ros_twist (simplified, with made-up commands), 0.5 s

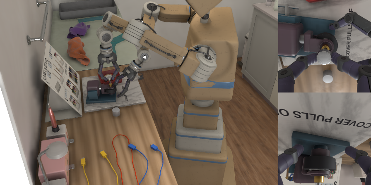R 448 101 846, 57 35 -74, -53 85 0, 71, tips 0 -44 146, 0 43 147. L 478 111 930, 1 0 -100, -92 -38 0, 18, tips 0 17 145, 0 -17 147. Base. Camera 76 1286 1711, 17 -80 -58, -98 -18 -4

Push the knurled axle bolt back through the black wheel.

right_twist: {linear: {x: 0.000, y: 0.000, z: 0.000}, angular: {x: 0.00, y: 0.00, z: 0.00}}
right_gripper: {position: 0.071}
right_thumb: {thumb_x: 0.000, thumb_y: 0.000, thumb_z: 0.000}
right_index: {index_x: 0.000, index_y: 0.000, index_z: 0.000}
left_twist: {linear: {x: -0.009, y: -0.004, z: -0.004}, angular: {x: 0.00, y: 0.00, z: 0.00}}
left_gripper: {position: 0.003}
left_thumb: {thumb_x: 0.000, thumb_y: 0.002, thumb_z: 0.001}
left_index: {index_x: 0.000, index_y: 0.001, index_z: -0.003}
cmd_vel: {linear: {x: 0.000, y: 0.000}, angular: {z: 0.000}}
